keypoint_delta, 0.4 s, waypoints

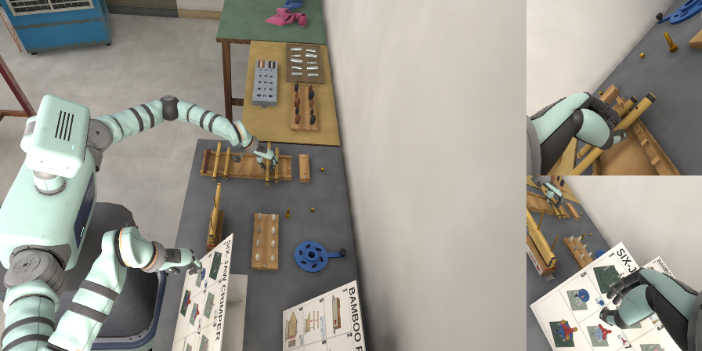R -158 824 354, 0 100 0, 98 0 22, 19, tips 12 24 104, 18 55 105, 3 56 105. L 63 1026 854, 13 99 -1, -99 13 4, 7, tips 13 -31 104, 18 -50 105, 4 -51 104. Base. Camera 1063, 4 78 62, 100 -5 0

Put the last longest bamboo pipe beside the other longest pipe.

R500500500495500499504500501t500500500i500500500m500500500 L478433468508499499493500499t502484494i499511496m500506498 B500500500
